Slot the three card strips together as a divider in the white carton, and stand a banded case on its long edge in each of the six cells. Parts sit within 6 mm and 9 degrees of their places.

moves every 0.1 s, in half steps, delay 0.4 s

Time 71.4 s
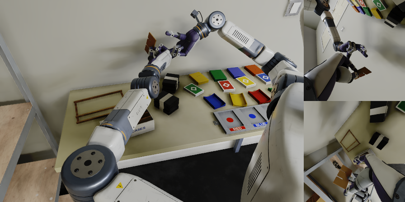C539 R522583449410485460477596517093t515493625i524601626m507601625r490540566l478540559e636606430 L509582438470474592406492467000t515459624i517446625m507455563r490457556l478458550e473586309

B500500443
B500500454
B500500464
B500500474
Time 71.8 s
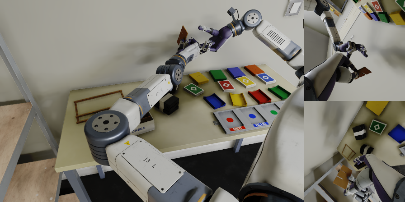C539 R555583459403485479481596521093t515493625i524601626m507601625r490540566l478540559e662606417 L540582451490474596401492488000t515459624i517446625m507455563r490457556l478458550e477586332

B500500485
hold
hold
hold
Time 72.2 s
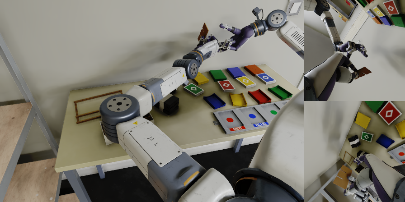C539 R573583462402485490483596523093t515493625i524601626m507601625r490540566l478540559e675605408 L557582455501474597400492499000t515459624i517446625m507455563r490457556l478458550e482586344

hold
hold
R498504502504498499500t500495498i500505498m500505500 L501500494498498500500
R493508505509494498500 L500502488496496497500
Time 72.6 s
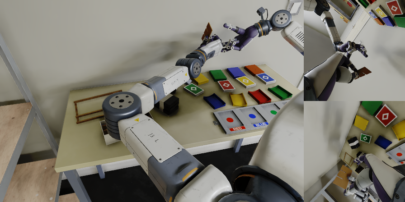C539 R574583462402485491483596523093t515493625i524601626m507601625r490540566l478540559e676605407 L558582455502474597400492500000t515459624i517446625m507455563r490457556l478458550e482586344

R485514511515486497500i500504499 L501506476491492494500
R481520514522480494500 L499512465487488491500
R478526520528476493500t500499500 L497514454482484488500
R476528520532474492500 L496518448478480487500
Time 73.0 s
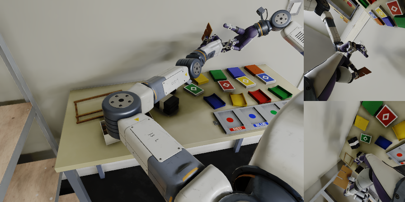C539 R573584462402486489484595525096t515490623i524604624m507605625r490540566l478540559e676605407 L558582454501475597400493499000t515459624i517446625m507455563r490457556l478458550e482583344

R474526519532474492500 L497518444476480487500
R472526519534472493500 L497520444474478487500
R472528519532472492500 L497520446475478485500
R469528520533472490500 L497520446476478485500e515442489
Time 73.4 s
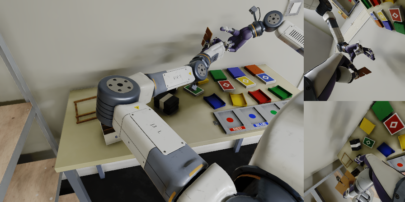C539 R569589465404493473483591538096t515487623i524606624m507606625r490540566l478540559e673600411 L558585447490485598401499490000t515459624i517446625m507455563r490457556l478458550e480568342

R472526519533474490500 L495520446476480485500
R472526519535474491500 L492518447476480485500
R472526517534474493500 L490518449474480487500
R470526516532474492500 L488518451474480487500
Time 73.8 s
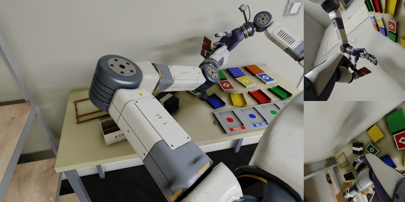C539 R565594468411506455478582553096t515488623i524606624m507606625r490540566l478540559e663605418 L556589436476503597403505476000t515459624i517446625m507455563r490457556l478458550e482556339

R470526516532472492500 L485518452474482487500e504464482
R470526518532472492500 L483520454475482485500t503489496i501511496e504468482
R470526518532472492500 L479520455473484484500
R470526516532474492500 L477522454473484484500
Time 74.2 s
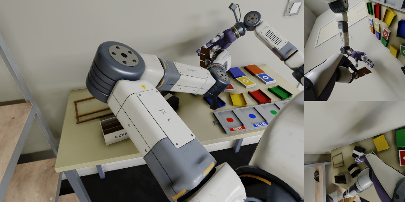C539 R559600471421522443472570566096t515488623i524606624m507606625r490540566l478540559e652608423 L554594426465521591408509462000t515459624i517446625m507455563r490457556l478458550e483548336

R470524516534474493500 L470522457472484486500
R470526516534474493500 L467522461472486486500
R470526516534472493500 L460524463470488486500
R470528516533474490500 L456524467470488486500e477480461
